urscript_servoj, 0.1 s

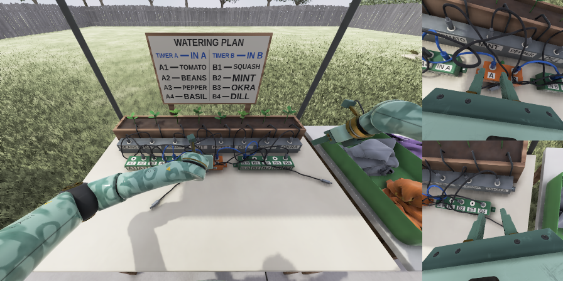R joints 95 75 -93 95 104 -63 19, 560 -427 197, 48 16 -86, 34 -94 1, 34. L joints 59 20 -75 104 41 -102 106, 552 46 104, 73 -1 -68, -3 -100 -1, 34. Torso joints 313. Base. Head 0 43. Camera 159 -1 574, 73 0 -68, 0 -100 0
servoj([1.6594, 1.3015, -1.6168, 1.6649, 1.8195, -1.1041, 0.3277]) # right
rq_move(177) # right
servoj([1.0272, 0.3560, -1.3140, 1.8176, 0.7096, -1.7794, 1.8447]) # left
rq_move(177) # left
set_torso([0.313])
set_base([0.000, 0.000, 0.0000])
set_head([-0.0015, 0.7496])

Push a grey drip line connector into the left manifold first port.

servoj([1.6602, 1.3014, -1.6167, 1.6652, 1.8191, -1.1054, 0.3291]) # right
servoj([1.0579, 0.4447, -1.2091, 2.0040, 1.0624, -1.9640, 1.8065]) # left
set_base([0.000, 0.000, -0.0003])
